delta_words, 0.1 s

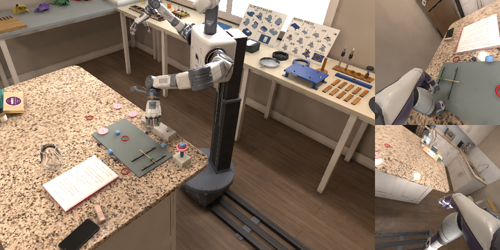R -299 811 2044, 0 100 0, -95 0 -32, 96, tips 15 -12 123, 21 106 124, 4 106 125, -13 107 122, -28 104 102. L -160 954 1182, 0 100 -10, 0 10 100, 14, tips 15 -27 124, 15 -67 126, 7 -44 74, -10 -40 66, -22 -39 60. Base. Camera 1072, 2 62 79, 100 -3 0

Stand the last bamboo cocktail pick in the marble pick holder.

R right 0 L left 3 down 8 near 17 tipnear 3 cw 6 tipright 8 close 1t500500500i500500499m500500500r500500499l500500499 B500500500
